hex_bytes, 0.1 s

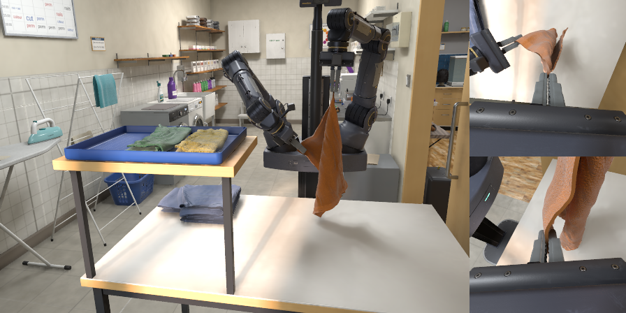R 238 348 1336, 71 68 15, 22 -1 -98, 3. L 337 125 1296, -5 100 -2, 97 5 -24, 2. Base. Camera 1415, -1 27 96, 100 3 0

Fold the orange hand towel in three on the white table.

7E88217A37D27AE81EF6C7C98198118137FA730F7C800800800
